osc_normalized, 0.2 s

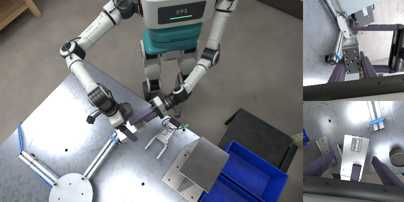R 554 -305 191, 27 28 -92, -90 -28 -35, 116. L 534 -285 181, 35 -92 -19, -13 -24 96, 36. Camera 797 -206 1085, -37 2 -93, 16 99 -4

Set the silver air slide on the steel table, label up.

[0.000, 0.000, 0.000, 0.000, 0.000, 0.000, -0.81, 0.000, 0.000, 0.000, 0.000, 0.000, 0.000, 0.60]
